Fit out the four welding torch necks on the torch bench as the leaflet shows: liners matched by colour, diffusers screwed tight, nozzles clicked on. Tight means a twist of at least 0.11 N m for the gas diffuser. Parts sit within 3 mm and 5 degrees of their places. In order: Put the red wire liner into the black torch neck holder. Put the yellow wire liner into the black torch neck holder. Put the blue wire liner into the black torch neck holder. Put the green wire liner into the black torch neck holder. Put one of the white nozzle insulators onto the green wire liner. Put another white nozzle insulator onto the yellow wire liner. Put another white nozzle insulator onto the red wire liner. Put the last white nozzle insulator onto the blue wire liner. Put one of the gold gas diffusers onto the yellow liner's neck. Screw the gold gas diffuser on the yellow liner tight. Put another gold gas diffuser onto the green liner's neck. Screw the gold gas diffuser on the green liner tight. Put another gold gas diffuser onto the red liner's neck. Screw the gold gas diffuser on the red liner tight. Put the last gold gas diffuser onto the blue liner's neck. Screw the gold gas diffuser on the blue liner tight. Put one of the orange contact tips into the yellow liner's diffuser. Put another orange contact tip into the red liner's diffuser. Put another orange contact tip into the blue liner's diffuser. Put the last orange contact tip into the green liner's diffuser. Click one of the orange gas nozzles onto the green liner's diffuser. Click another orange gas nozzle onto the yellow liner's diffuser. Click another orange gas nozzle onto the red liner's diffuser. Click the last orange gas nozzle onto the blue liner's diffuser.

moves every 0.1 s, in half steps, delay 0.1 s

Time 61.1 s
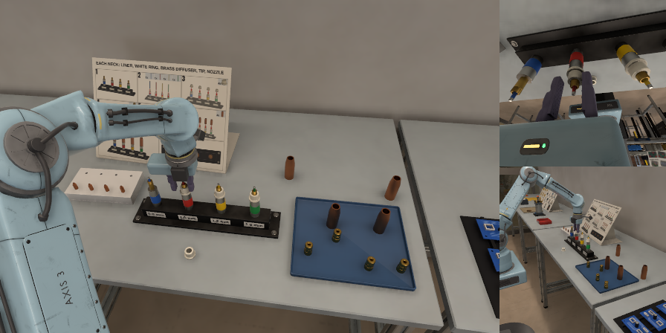C544 R458651387501600499600499492030e428564321

R504462499500498500503
R505444490501486502500
R504436480500472500500
R503442463500460500500
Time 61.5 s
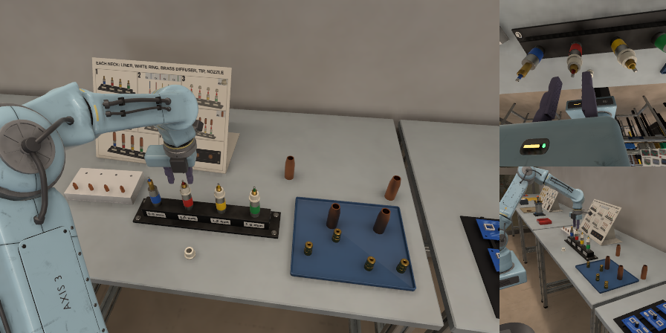C544 R459641385500600500600500499033e430560317

R503458449500452500500
R505478442500448500500
R506498439498448501500
R506528439498448501500
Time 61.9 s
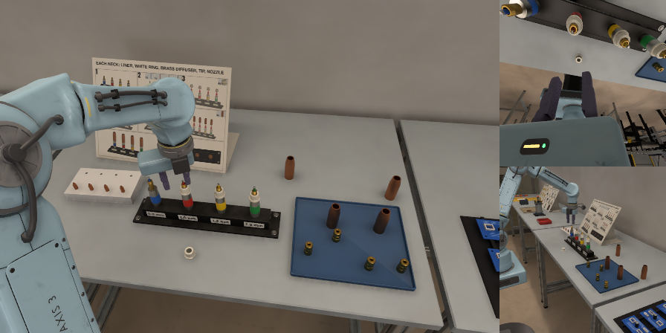C544 R460634374500600500594500535033e435551305

R505554444500450500500
R504580455500460500500
R504596465500468500500
R503602478500476500500
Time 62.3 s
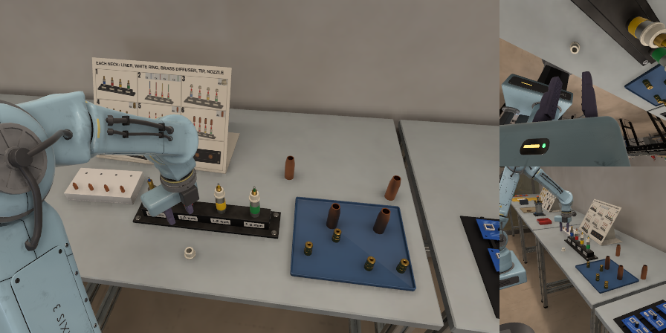C544 R461647363500600500577500564033e439547301

R502596487500484500500
R502572493500490500500
R501548496500494500500
R499524498
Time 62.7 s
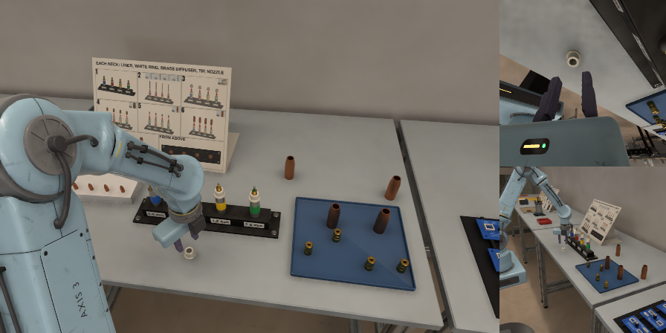C544 R462666361500600500569500573033e440553311

hold
hold
R497518503
R491536505
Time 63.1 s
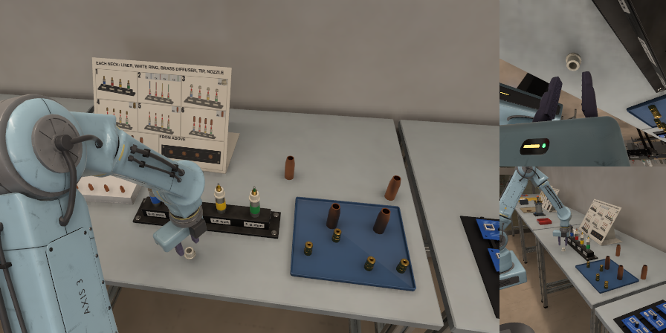C544 R462668361500600500568500573033e440554313

R492538501
R494528495
R497516497
hold
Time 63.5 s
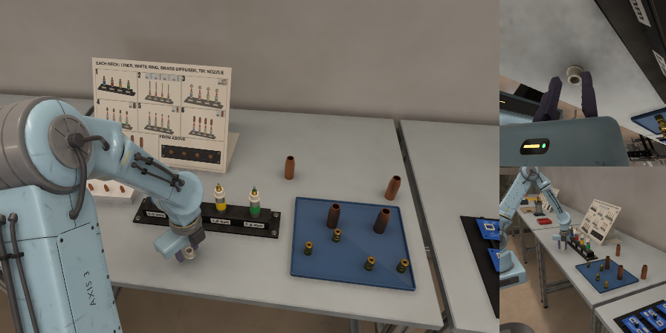C544 R460676361500600500568500573033e439558318

hold
R500498500500500500467
hold
R500500500
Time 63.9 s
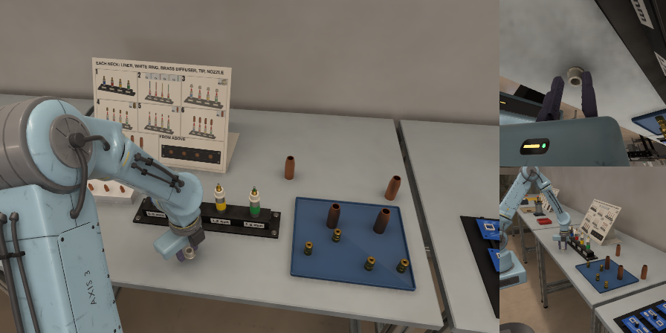C544 R460676361500600500568500573024e439558318

hold
hold
hold
R500482500e505488488
R499458503500502500500e502478472
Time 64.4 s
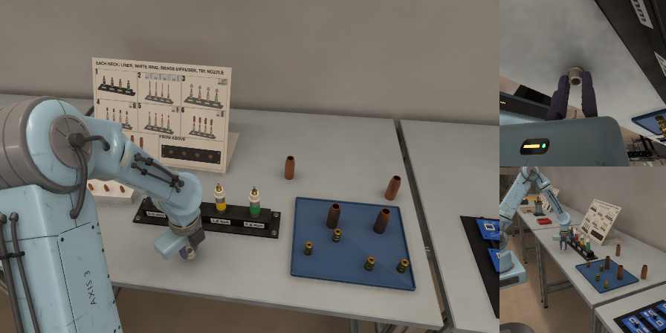C544 R460676361500600500568500573019e439558318

R497432505500508500500
R492416509500512500500
R488406514500514500500
R485402519500520500500
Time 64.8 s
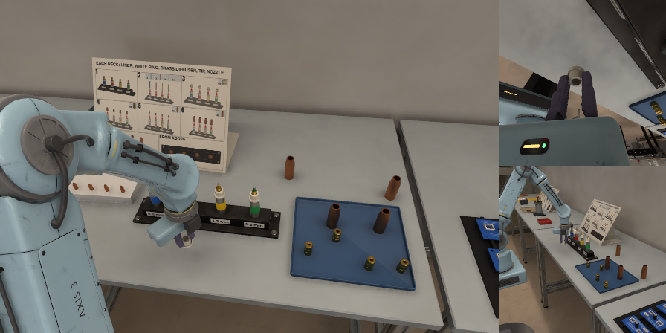C544 R459662362500600500572500570019e439552309

R477406533498526501500
R470414543498532501500
R459432555500540500500
R451446564500546500500
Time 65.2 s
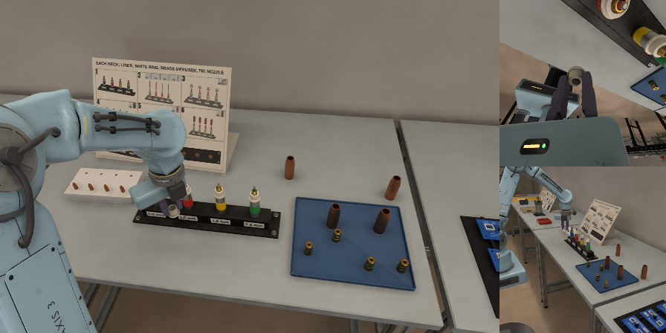C544 R453640370500600500586500552019e434549302

R447470569499548498500
R450494568500548500500
R453512563502548499500
R460522553502542499500
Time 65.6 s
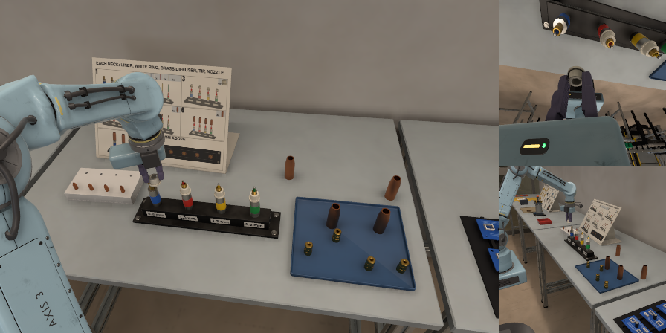C544 R444634382500600500598500522019e427554308

R473524534500532500500
R486522517501520502500
R496514508502510499500
R501504502500504500500
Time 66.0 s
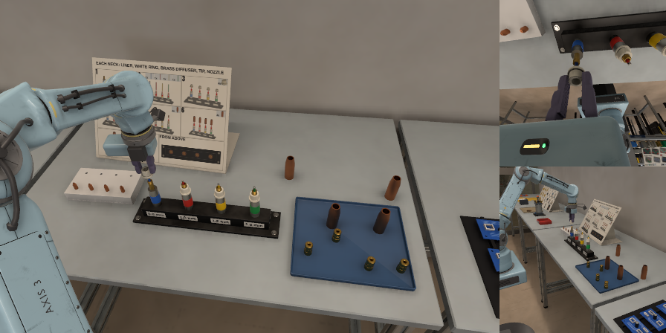C544 R437638390500600500600500497019e421562315

R500500500
hold
R500502500
R500508500
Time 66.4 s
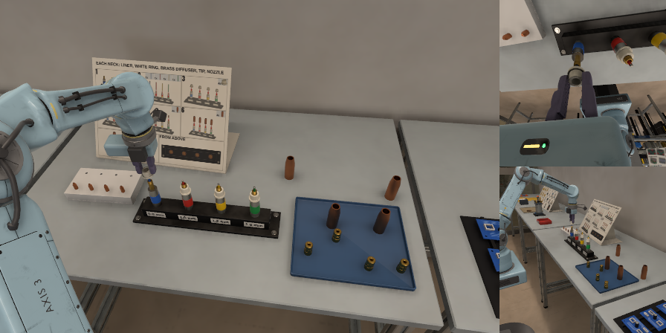C544 R437639390500600500600500495019e421562315

R500514500
R500516500
R500514500
R500514500
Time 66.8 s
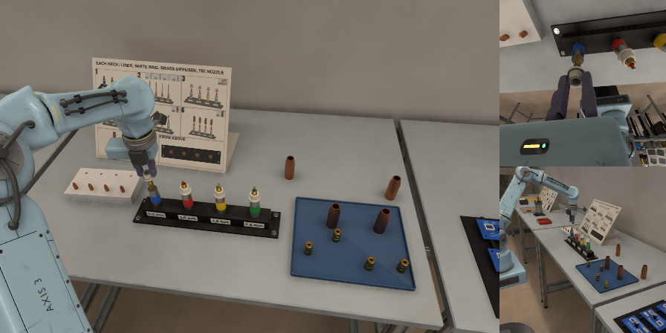C544 R437641390500600500600500495019e420563316

R500516500
R502526499
R502532499
R500530500
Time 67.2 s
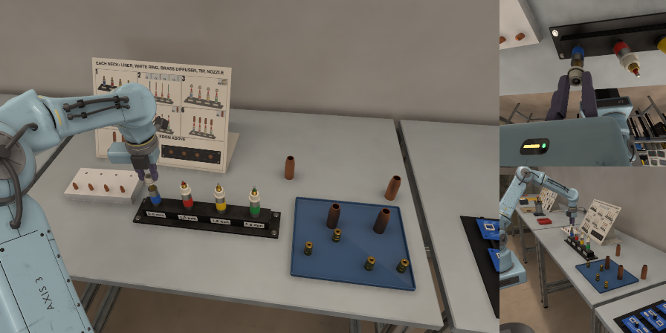C544 R437645390500600500600500496019e420564317

R500522500
R500514500
hold
hold
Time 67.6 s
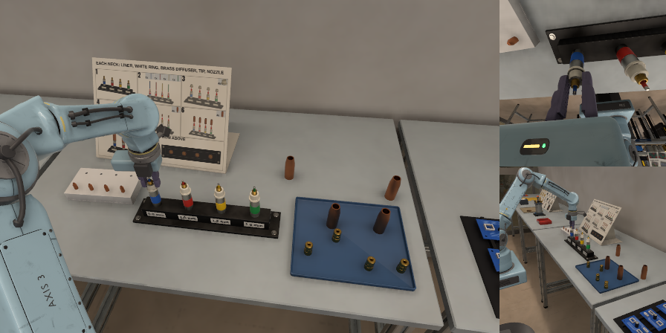C544 R437650390500600500600500496020e419566319

R500502500500500500515
R500502500500500500510
hold
hold
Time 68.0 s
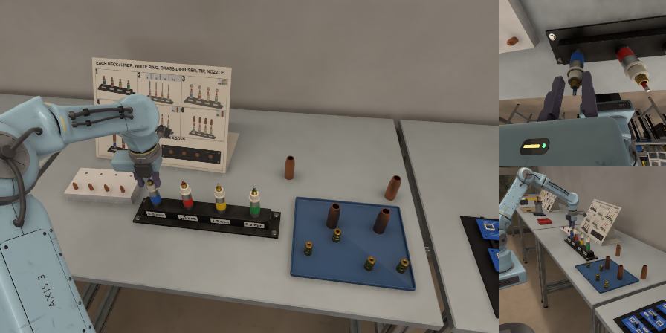C544 R437651390500600500600500496030e419566319

R502490499
R504474499
R510456497500492500500
R517446495500476500500
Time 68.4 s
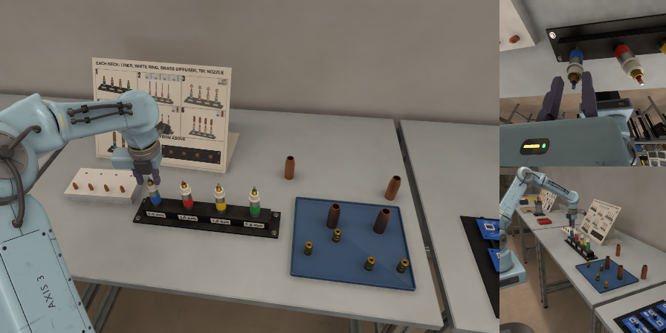C544 R438647390500600500600500496030e419565318

R534450489500458500500
R551466484500444500500
R569482478500436500500
R579492473500436500500
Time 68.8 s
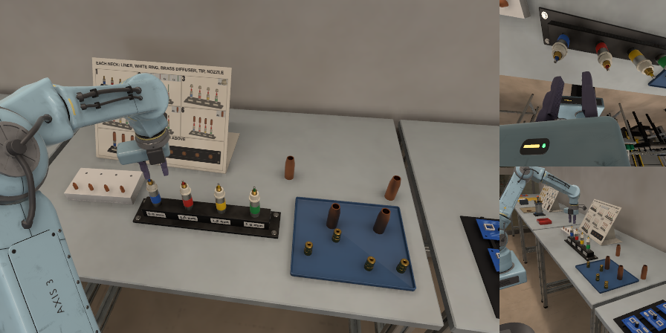C544 R447638387500600500595500530030e427559314

R590500467500434500500
R594506466500434500500
R596510465500434500500
R598512465500434500500
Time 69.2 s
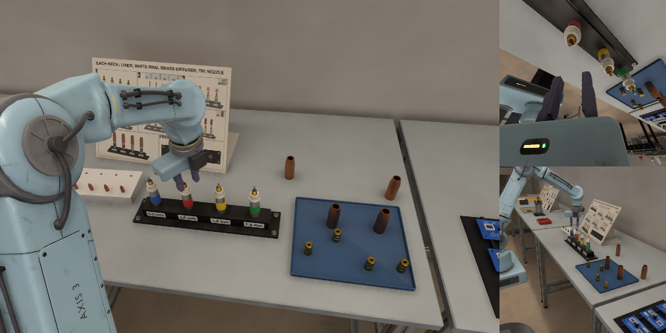C544 R467638380500600500569500573030e441553311

R597514467500438500500
R595516468499440498500
R596518465499440498500
R595518468500440500500
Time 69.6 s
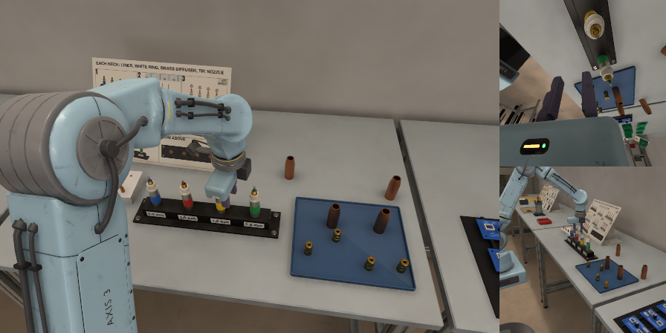C544 R488642373501600500528499596030e454551310

R597520467500440500500
R594522466500440500500
R596522465500440500500
R595522468500440500500
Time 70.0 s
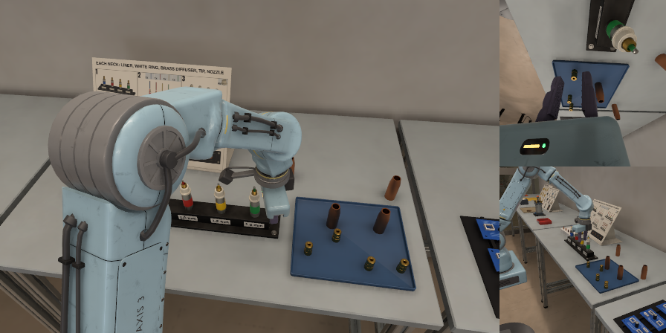C544 R512647364500600500477500597030e472552309

R595524468500440500500
R596526465500438500500
R592526466500438500500
R595528468502434499500
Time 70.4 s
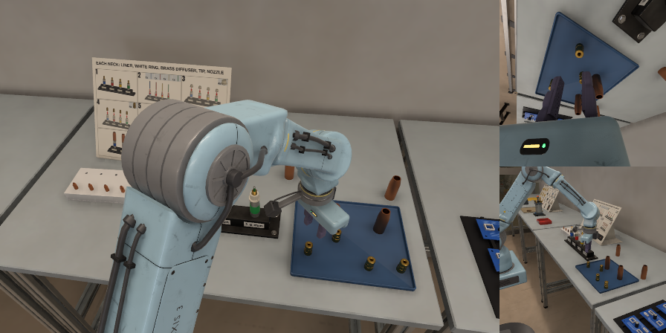C544 R530652358500600500440500580030e483555309

R591530469502434499500
R586530468499434498500
R578528473499436498500
R560526479502440499500
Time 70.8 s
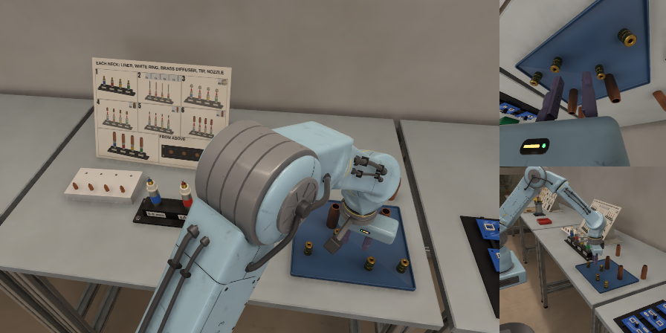C544 R550658351500600499409500541030e499560306

R541522485502450499500
R526516490500464500500
R513510496500478500500
R506504498
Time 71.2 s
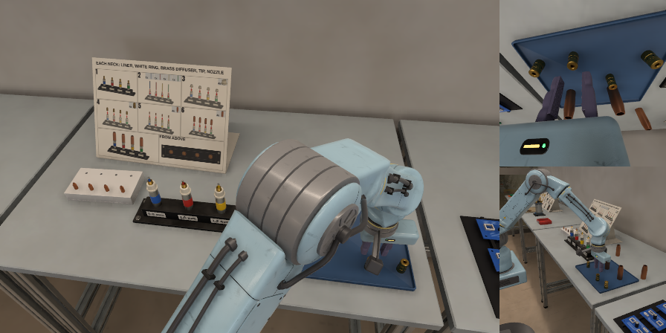C544 R558662348500600500400500508030e509565304

hold
hold
R499514498
R501530496
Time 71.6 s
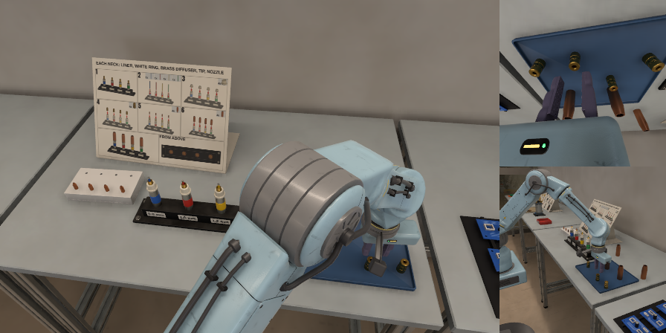C544 R559663348500600500400500507030e510565303

R503542495500500500500
R503542497
R504532499
R504524499
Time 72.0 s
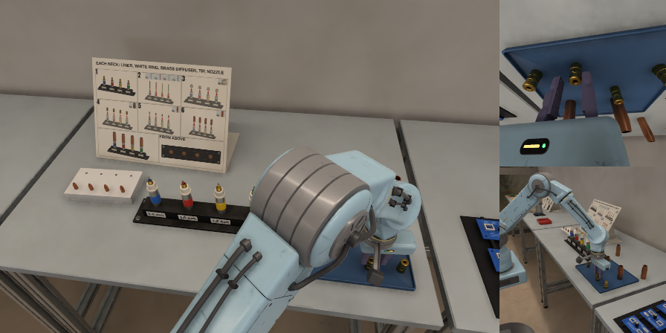C544 R559671347500600500400500507030e512568305

hold
R500502500
R500500500500500500470
hold
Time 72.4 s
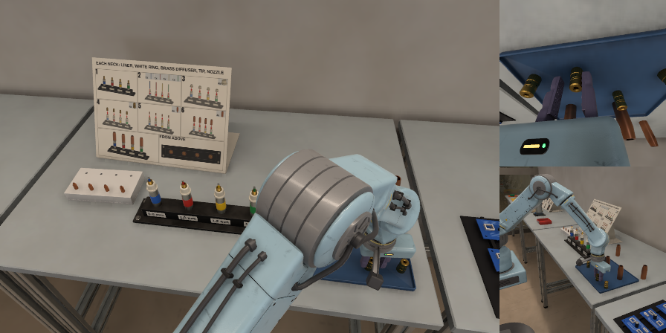C544 R560674347500600500400500507030e514570306

hold
hold
hold
hold
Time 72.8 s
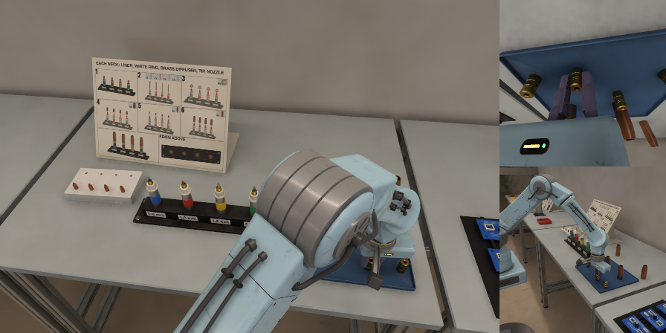C544 R560674347500600500400500507017e514570306

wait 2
R496486501500492500500
R489468506500480500500
R471454514500462500500
R454448521500444500500
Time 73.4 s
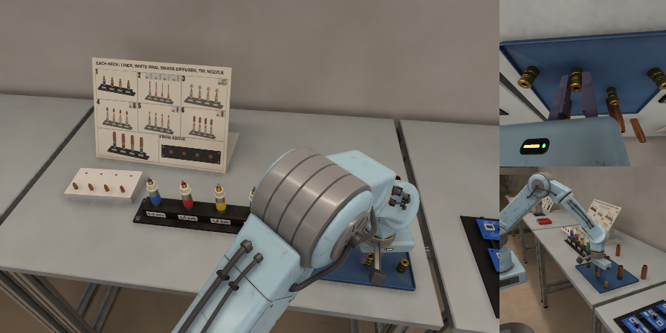C544 R558669348500600500400500496017e512568305

R435442527500436500500
R424444532500434500500
R417446537500432500500
R413448538500432500500
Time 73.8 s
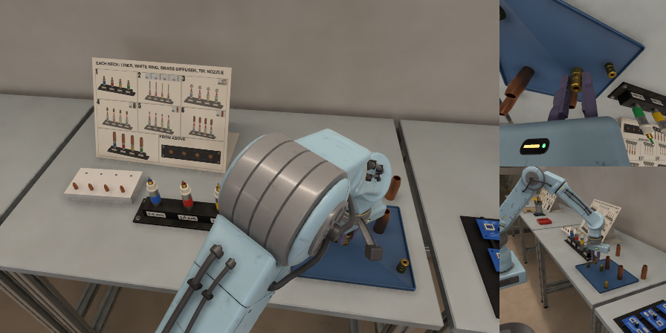C544 R543657354500600500414500450017e505560301

R411450537501434502500
R412454539501434502500
R410456539500436500500
R410458539500436500500
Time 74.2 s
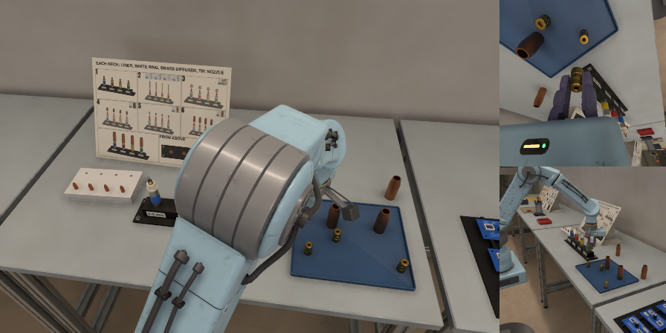C544 R524646363500600500449500414017e496554299

R408460540501432502500
R408464540501432502500
R410468539500434500500
R412472539500434500500
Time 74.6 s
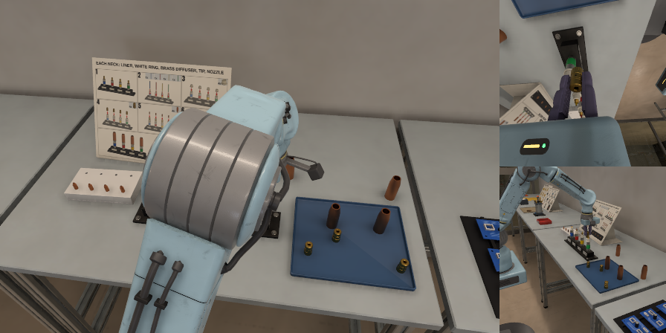C544 R504638371500600500498500400017e490552299

R415480537501432502500
R420488534501434502500
R431500528502436499500
R445512524500440500500
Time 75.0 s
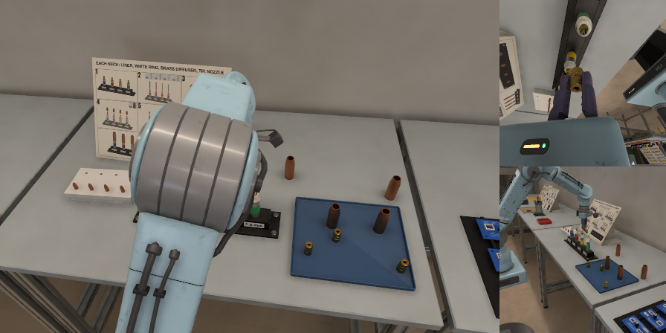C544 R485634379500600500547500412017e486552303

R463520516501454502500
R480518509501470502500
R492510502500486500500
hold
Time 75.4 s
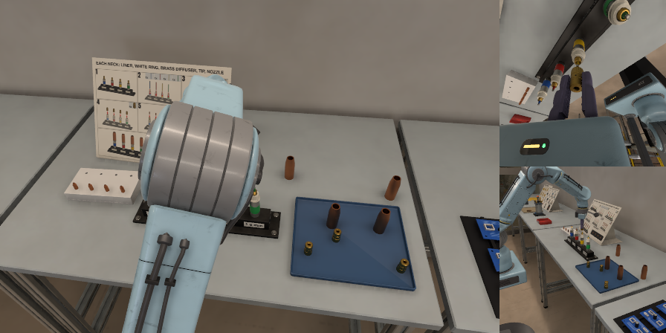C544 R478638382500600500572500430017e486555307

hold
hold
R502506499502500499500
R503514501
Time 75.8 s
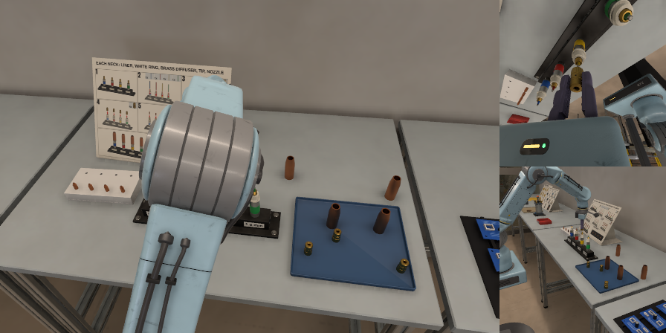C544 R478638382500600500572500431017e486555308

R503516501501500497500
R503514501
R502514499
R502514499
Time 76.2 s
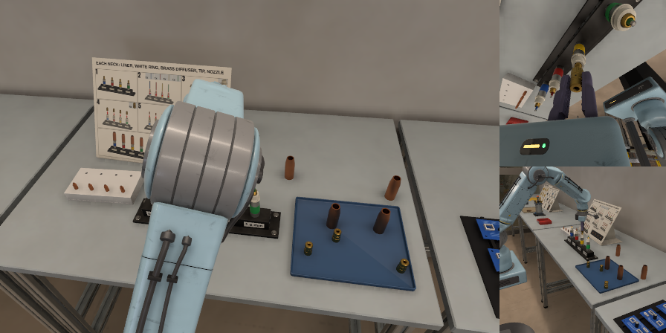C544 R479642382502600501572499431017e486556309

R500514500
R499514498
hold
R500504500
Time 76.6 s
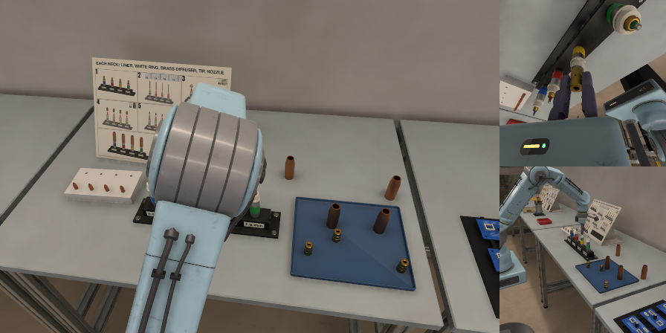C544 R479644382501600501572500431017e487557310

hold
hold
R499502498500518500500
R497502497500540500500
R497502497499564498500
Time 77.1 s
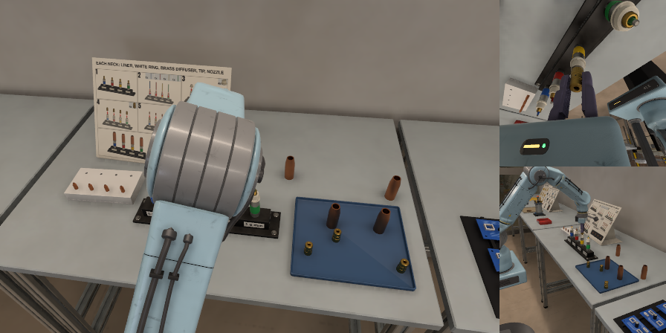C544 R479644382502600501565500424017e486556310

R495502497498584501500
R493502498500600500500
R492502501499608498500
R492502502499608498500
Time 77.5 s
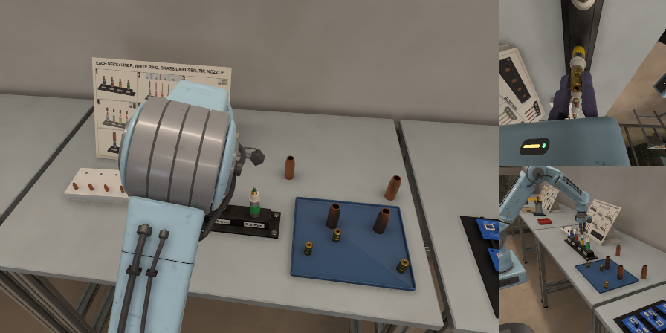C544 R478644382502600500505500400017e481555310

R493502504499608498500
R494502506499612498500
R494504508500610500500
R497504509500610500500e480502510
